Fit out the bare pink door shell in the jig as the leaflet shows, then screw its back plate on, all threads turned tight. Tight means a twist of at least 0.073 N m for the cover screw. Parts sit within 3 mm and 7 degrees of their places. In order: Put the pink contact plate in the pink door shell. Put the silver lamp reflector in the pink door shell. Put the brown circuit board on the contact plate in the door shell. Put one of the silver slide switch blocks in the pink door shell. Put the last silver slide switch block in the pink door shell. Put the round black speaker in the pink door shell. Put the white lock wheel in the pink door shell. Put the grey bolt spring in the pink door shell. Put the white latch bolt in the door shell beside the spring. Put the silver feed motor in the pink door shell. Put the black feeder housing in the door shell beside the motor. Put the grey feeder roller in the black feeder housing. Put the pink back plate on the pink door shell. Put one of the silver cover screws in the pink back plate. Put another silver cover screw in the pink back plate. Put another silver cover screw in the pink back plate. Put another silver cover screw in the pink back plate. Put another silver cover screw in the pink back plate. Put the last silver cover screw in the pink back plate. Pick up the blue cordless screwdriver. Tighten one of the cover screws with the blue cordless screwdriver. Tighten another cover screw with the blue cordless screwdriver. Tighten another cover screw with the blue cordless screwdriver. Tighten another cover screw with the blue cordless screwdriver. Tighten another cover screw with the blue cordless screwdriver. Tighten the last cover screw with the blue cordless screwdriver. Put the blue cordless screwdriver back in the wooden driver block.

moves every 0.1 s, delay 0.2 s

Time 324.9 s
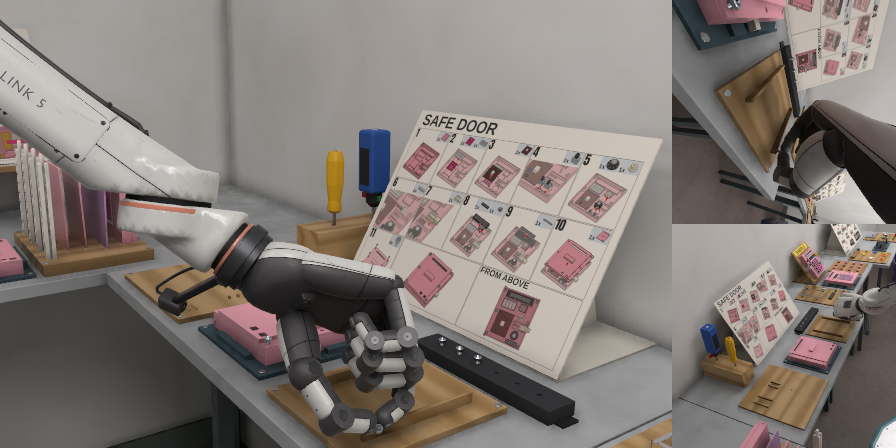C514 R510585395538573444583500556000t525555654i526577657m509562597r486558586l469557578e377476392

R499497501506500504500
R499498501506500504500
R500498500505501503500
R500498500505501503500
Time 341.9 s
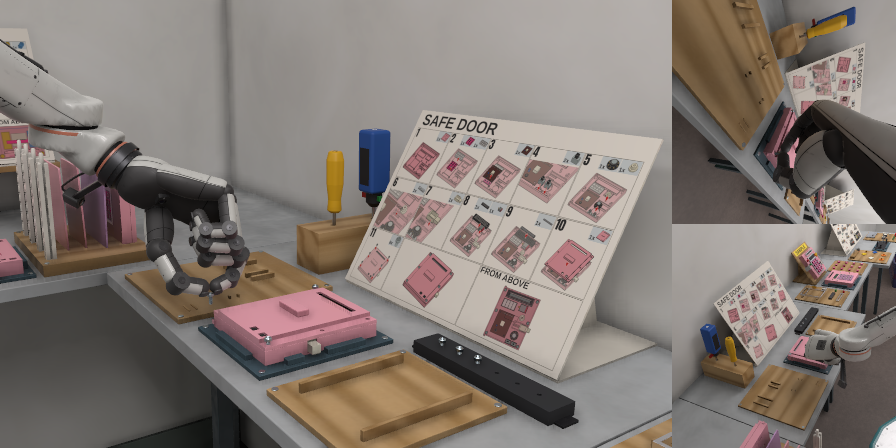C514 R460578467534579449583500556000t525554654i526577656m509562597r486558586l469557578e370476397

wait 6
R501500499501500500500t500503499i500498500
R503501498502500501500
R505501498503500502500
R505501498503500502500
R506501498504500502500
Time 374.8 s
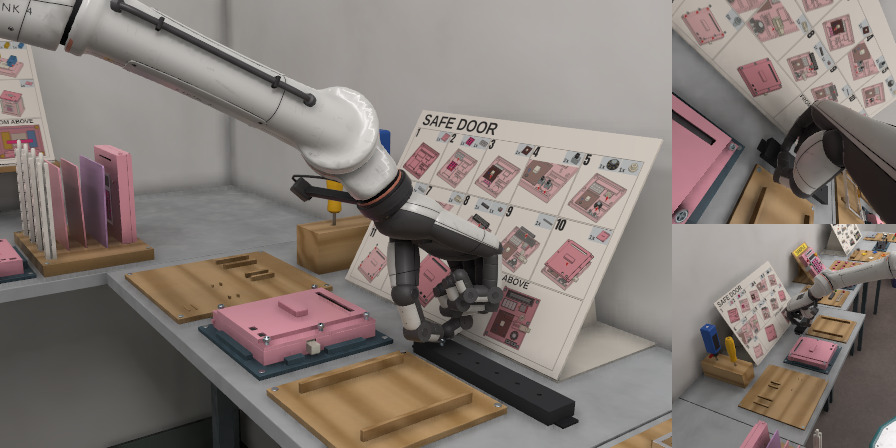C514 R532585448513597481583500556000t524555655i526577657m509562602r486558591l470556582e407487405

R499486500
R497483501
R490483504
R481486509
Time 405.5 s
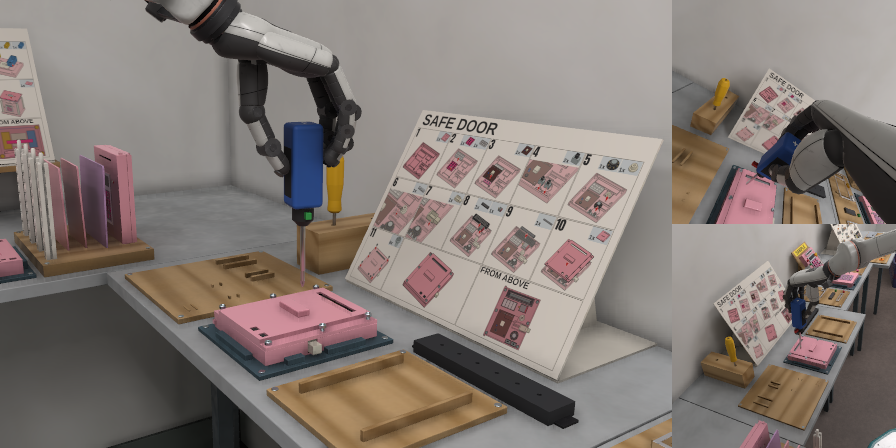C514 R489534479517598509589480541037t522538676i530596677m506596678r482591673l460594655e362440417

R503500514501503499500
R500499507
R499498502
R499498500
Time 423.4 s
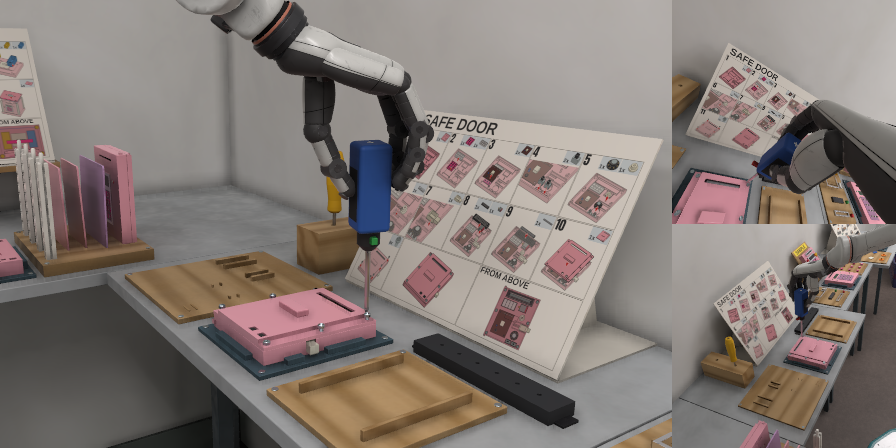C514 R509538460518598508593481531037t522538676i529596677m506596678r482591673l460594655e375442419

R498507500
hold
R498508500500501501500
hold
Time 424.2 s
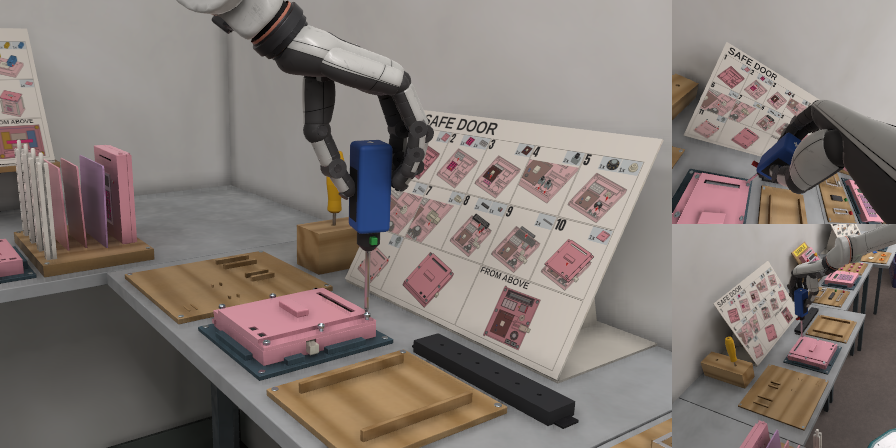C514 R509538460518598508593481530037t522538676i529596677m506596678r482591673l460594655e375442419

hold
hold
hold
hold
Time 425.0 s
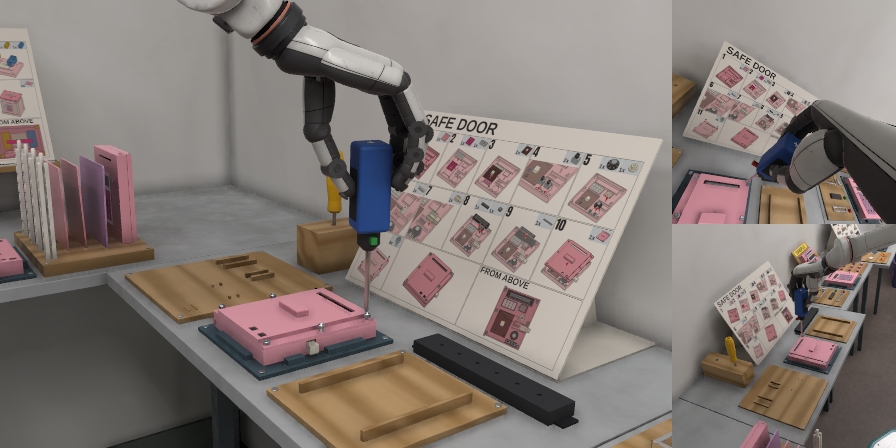C514 R509538460518598508594481529037t522538676i529596677m506596678r482591673l460594655e375442419

R498508500500501501500
hold
hold
hold
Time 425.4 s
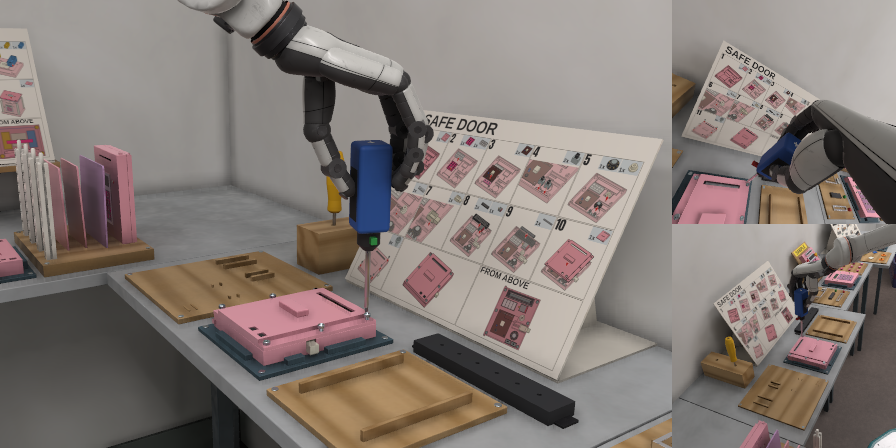C514 R509538460518598508594481528037t522538676i529596677m506596678r482591673l460594655e375442419

hold
hold
hold
hold
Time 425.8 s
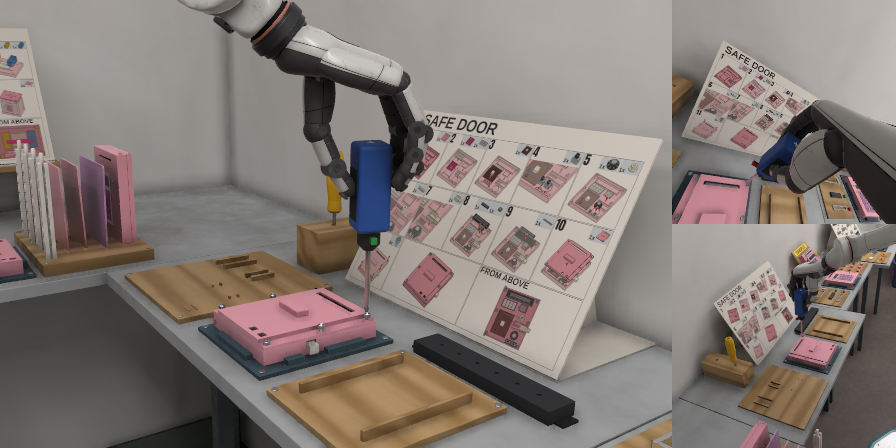C514 R509538460518598508594481528037t522538676i529596677m506596678r482591673l460594655e375442419

hold
R498508501500501501500
hold
hold
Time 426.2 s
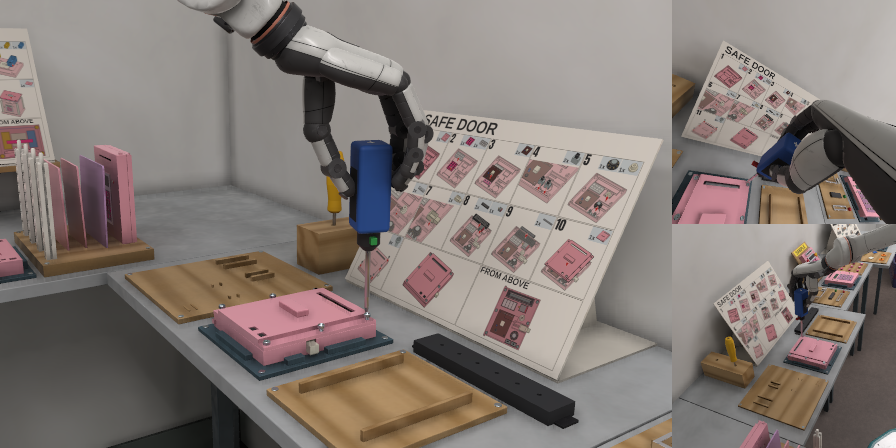C514 R509538460518598508594481527037t522538676i529596677m506596678r482591673l460594655e375442419

hold
R498508500499501500500
hold
hold
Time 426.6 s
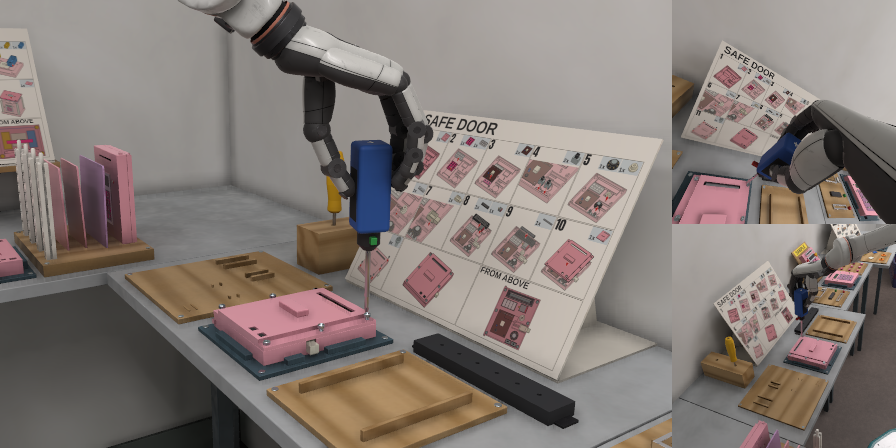C514 R509538460518598507594480526037t522538676i529596677m506596678r482591673l460594655e375442419

hold
R498508500500501501500
hold
hold
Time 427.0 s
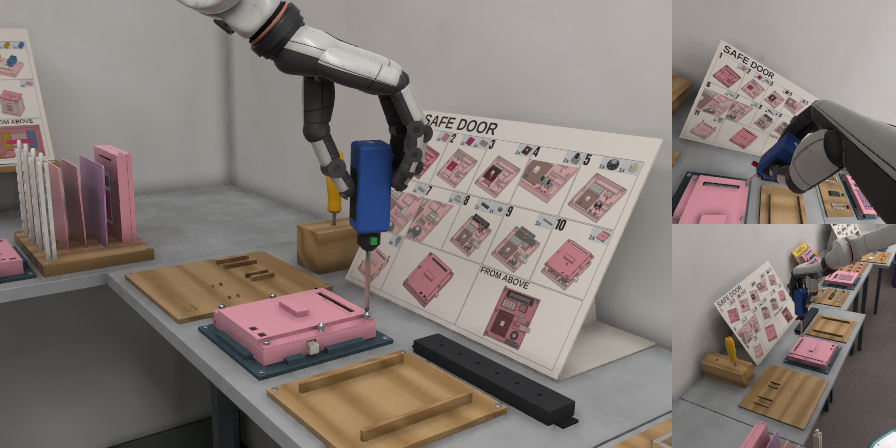C514 R509538460518598507595480526037t522538676i529596677m506596678r482591673l460594655e374442419

hold
hold
hold
R498508500500501501500
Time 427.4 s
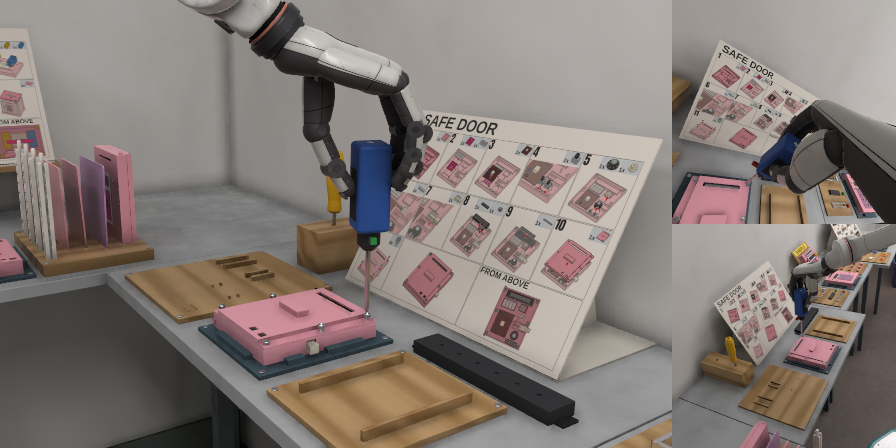C514 R509538460518598507595480525037t522538676i529596677m506596678r482591673l460594655e374442419

hold
Rt501529491i500484496
hold
R498508500499501501500
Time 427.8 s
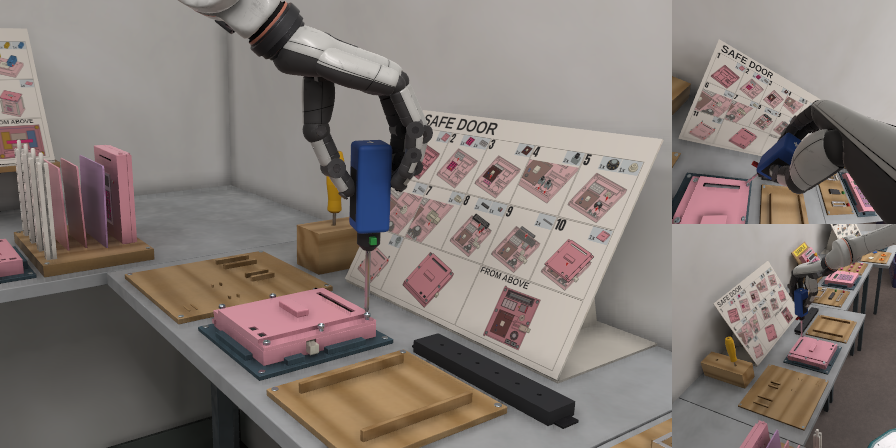C514 R509538460518598507595480524037t521538676i530596677m506596678r482591673l460594655e374442419

hold
hold
hold
R498508500500501501500
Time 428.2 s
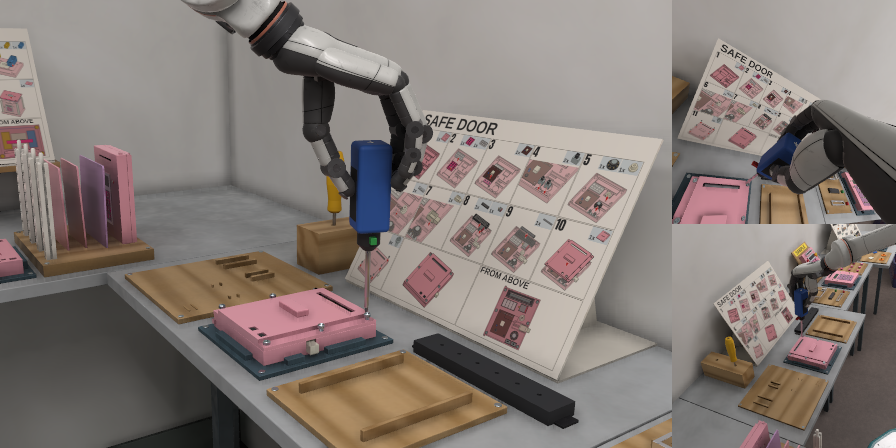C514 R509538460518598507595481524037t521538676i530596677m506596678r482591673l460594655e374442419

hold
hold
hold
hold
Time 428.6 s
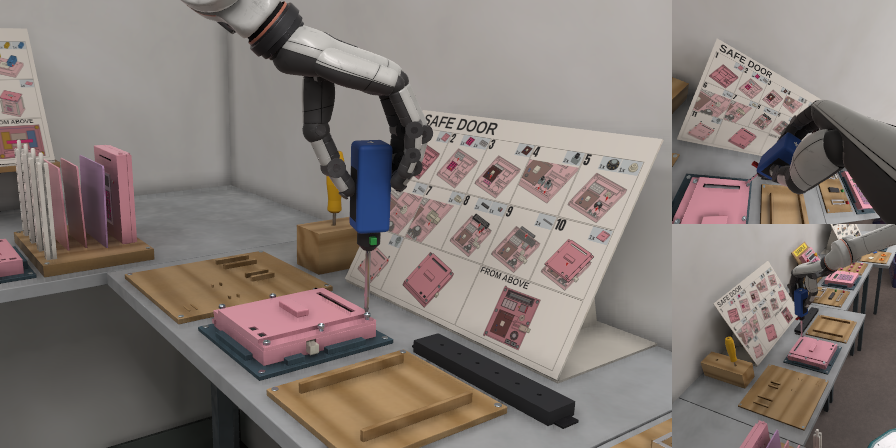C514 R509538460518598507595481523037t521538676i530596677m506596678r482591673l460594655e374442420

hold
R498509500500501501500
hold
R497508500t503529491
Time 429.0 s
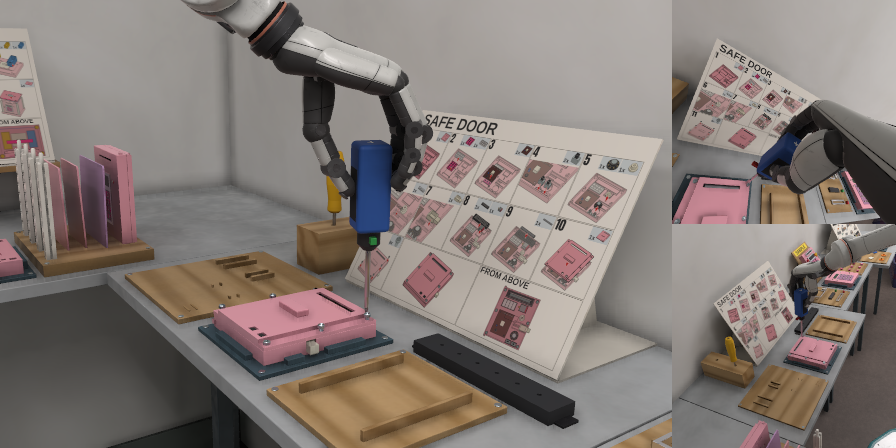C514 R509538460518598507595480522037t521538676i530596677m506596678r482591673l460594655e374442420

R497508500499501501500
R498508500
hold
hold
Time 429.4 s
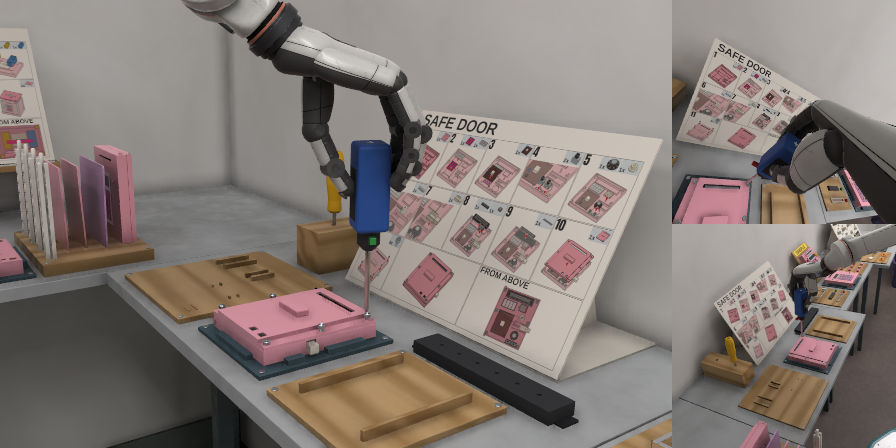C514 R509538460518598507596481521037t522538676i530596677m506596678r482591673l460594655e374442420

hold
hold
R498508500500501501500
hold
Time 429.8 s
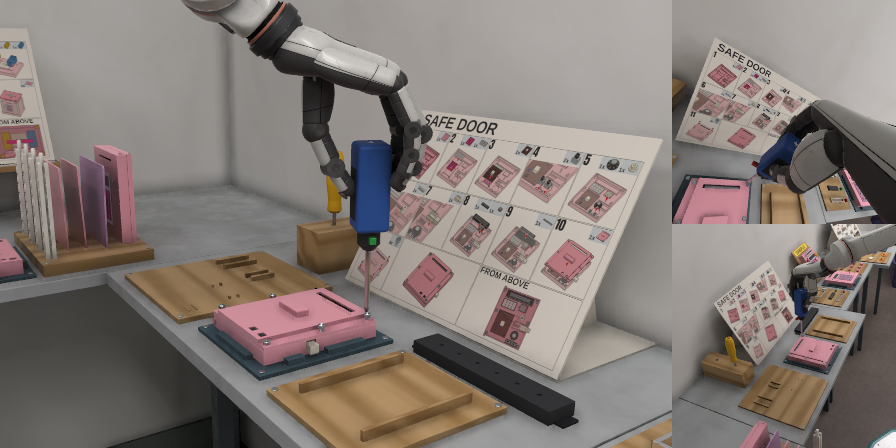C514 R509538460518598507596481521037t522538676i530596677m506596678r482591673l460594655e374442420

hold
hold
R498508500499501501500
hold
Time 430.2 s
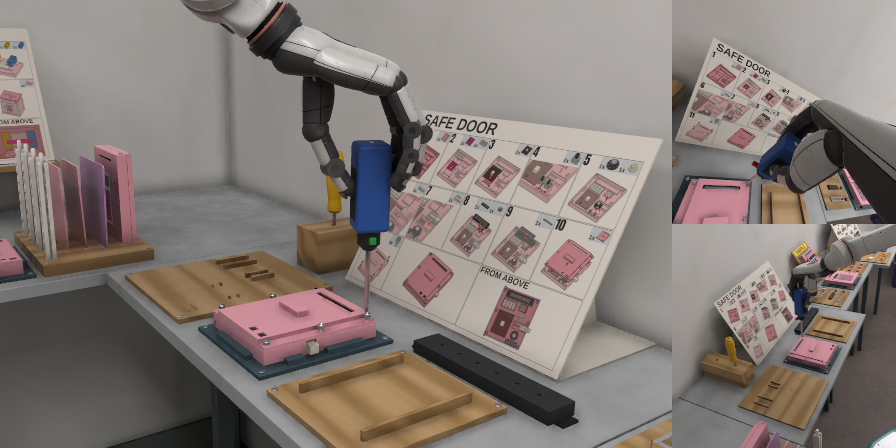C514 R509538460519598507596480520037t522538676i530596677m506596678r482591673l460594655e374442420

hold
hold
hold
R498508500500501501500
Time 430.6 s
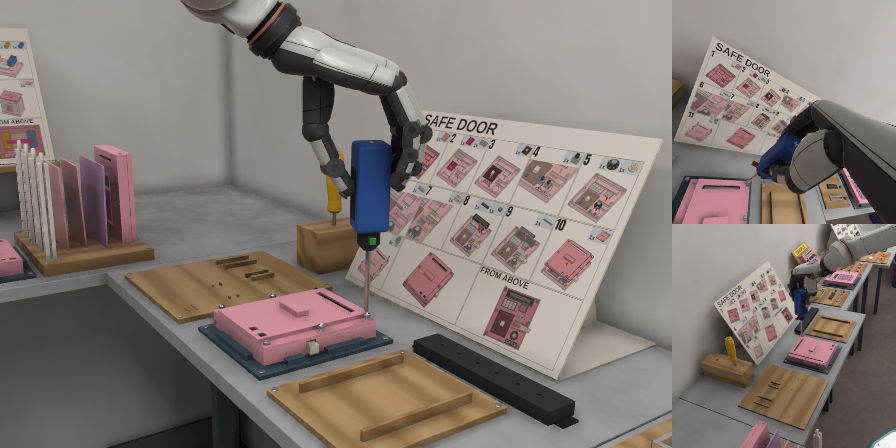C514 R509538460519598506596481520037t522538676i530596677m506596678r482591673l460594655e374442420

hold
hold
hold
hold
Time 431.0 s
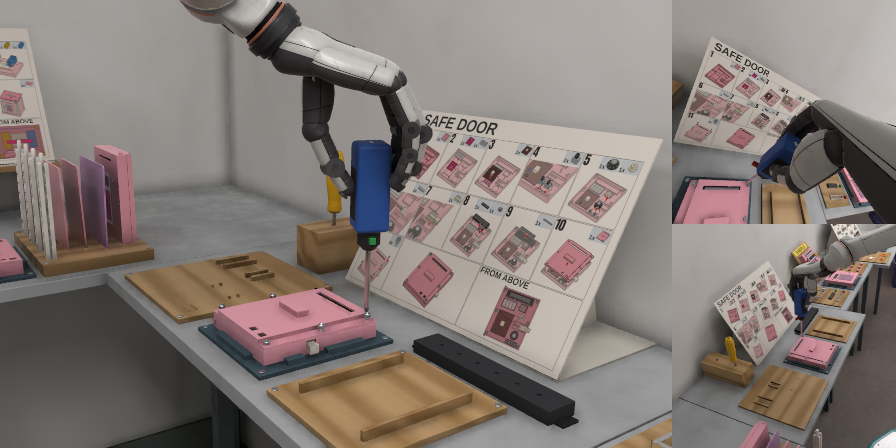C514 R509538460519598506596481519037t522538676i530596677m506596678r482591673l460594655e374442420

R498508500499501501500
hold
hold
R498508499
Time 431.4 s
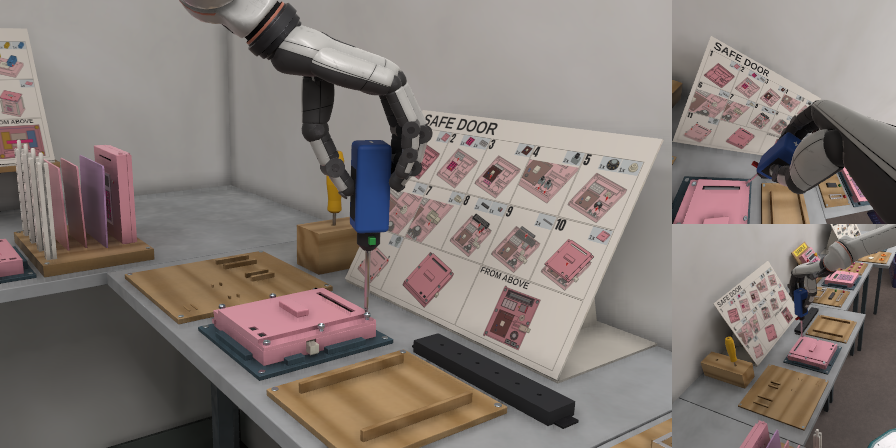C514 R509538460519598506596481518037t522538676i530596677m506596678r482591673l460594655e374442420

hold
hold
hold
R498502500
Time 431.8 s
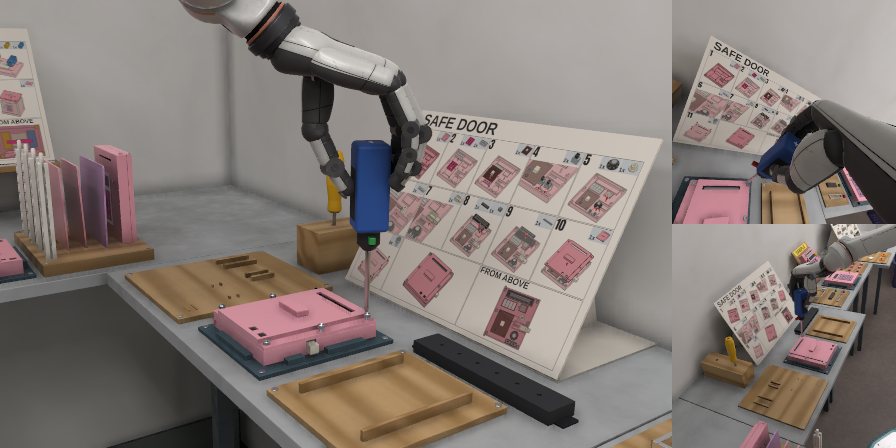C514 R509538460519598506596481518037t522538676i530596677m506596678r482591673l460594655e374442420

R498497500
R499495500500500500500
R499494499
R499495499
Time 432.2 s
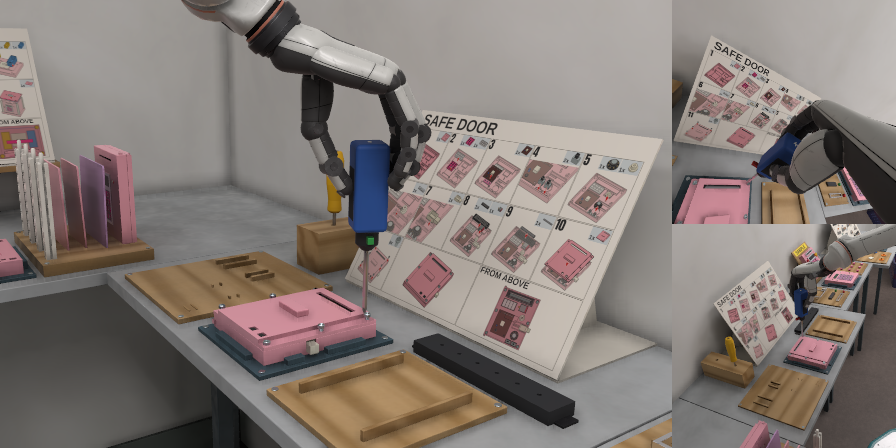C514 R508537460518598506597481518037t522538676i530596677m506596678r482591673l460594655e373442420

hold
hold
R499497500
R499495500
R499494500
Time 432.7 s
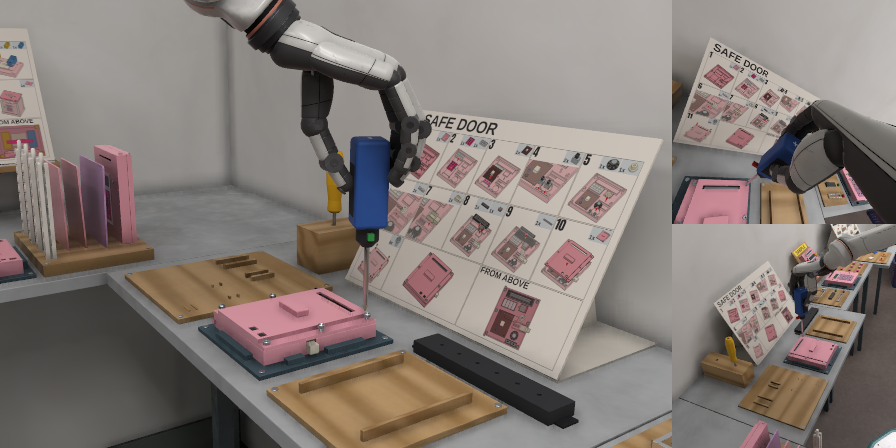C514 R508536460518598506597481518037t522538676i530596677m506596678r482591673l460594655e373442420

R499494500
hold
hold
hold
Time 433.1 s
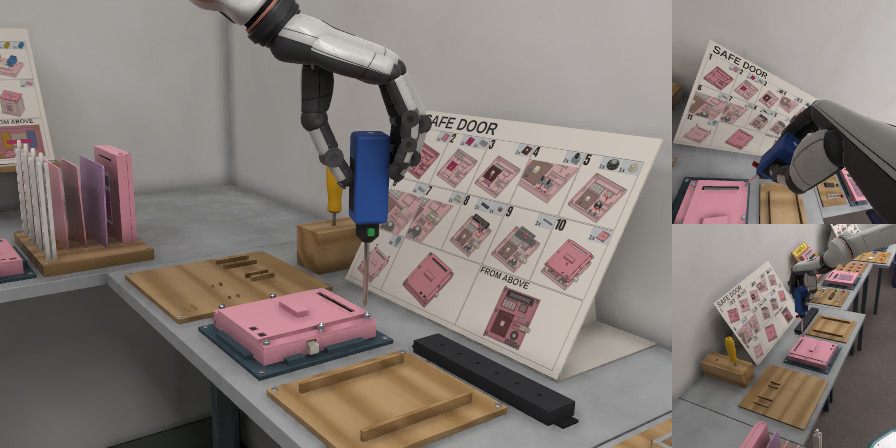C514 R508534460518598506596481518037t522538676i530596677m506596678r482591673l460594655e372442419

hold
Rm500488496
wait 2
R499499500
R500501498
R501503498
R500503499
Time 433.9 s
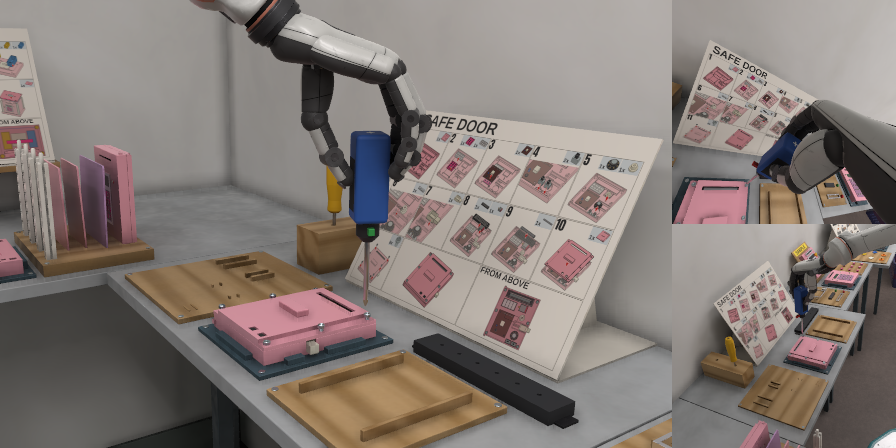C514 R509535460518598505597481518037t522538676i530596677m505596678r482591673l460594655e373442419

R499501500
R498501500
R499501500
R499501500
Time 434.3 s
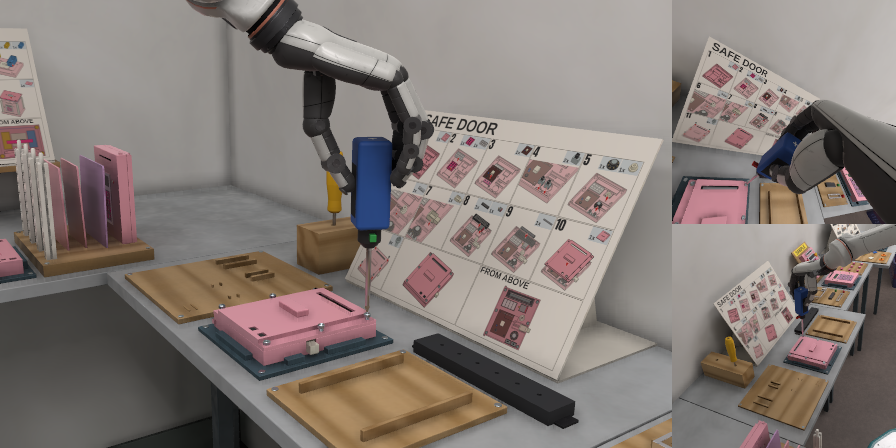C514 R509537459518598506597481518037t522538676i530596677m505596678r482591673l460594655e374442420

R499500500
R498501500
R498502500
R499498500
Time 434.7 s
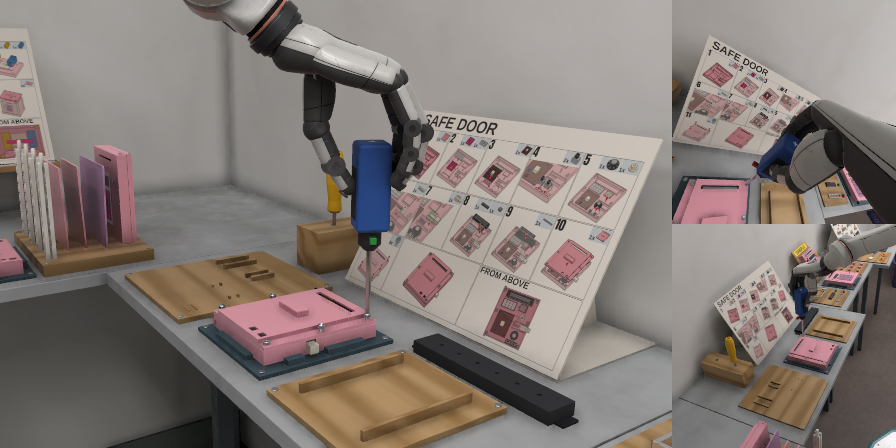C514 R509537459518598506596481518037t522538676i530596677m505596678r482591673l460594655e374442420

hold
hold
hold
hold
hold
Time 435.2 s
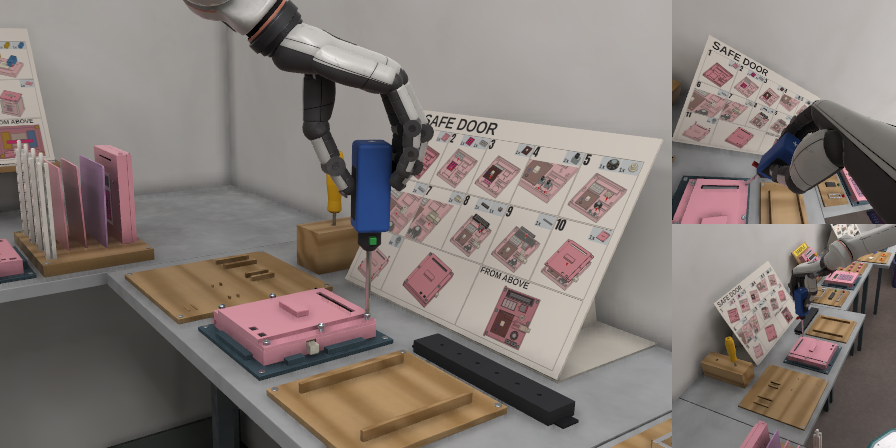C514 R509537459518598506596481518037t522538676i530596677m505596678r482591673l460594655e374442420

R499500500
R499502500
R498504500500501500500
R498505500
R499506500
R499507500
hold
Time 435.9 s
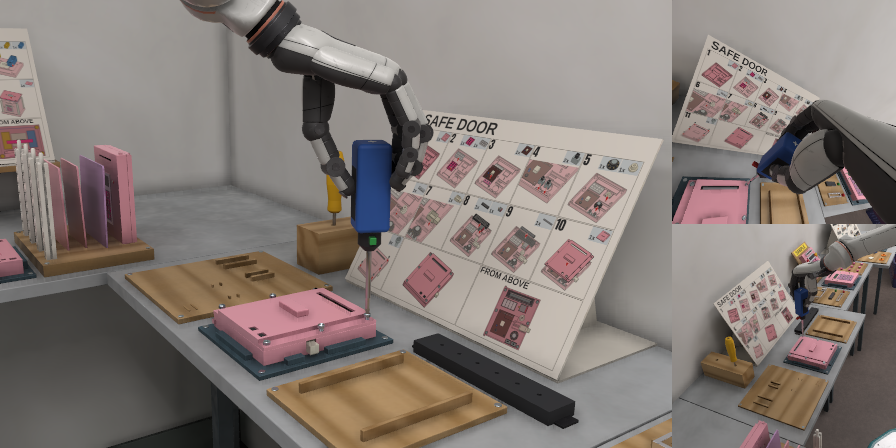C514 R509537459519598506597481517037t522538676i530596677m505596678r482591673l460594655e374442420

R498507500500501501500
hold
hold
hold
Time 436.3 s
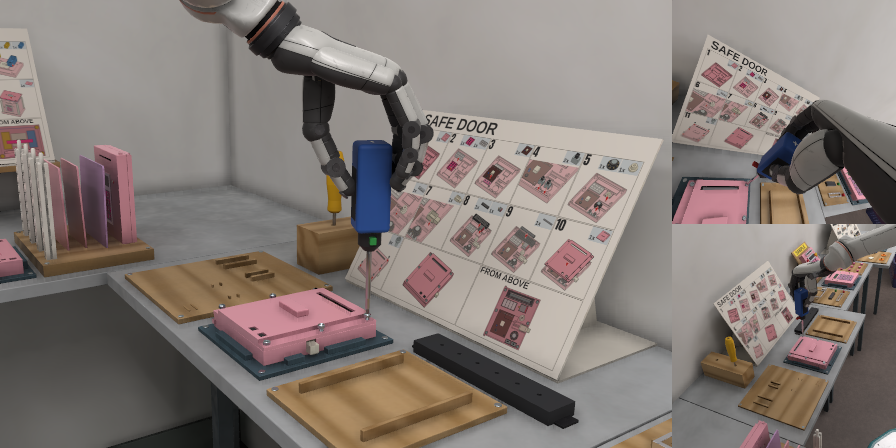C514 R509537459519598506597481517037t522538676i530596677m505596678r482591673l460594655e374442420

R499507500
hold
R498507500500501501500
hold
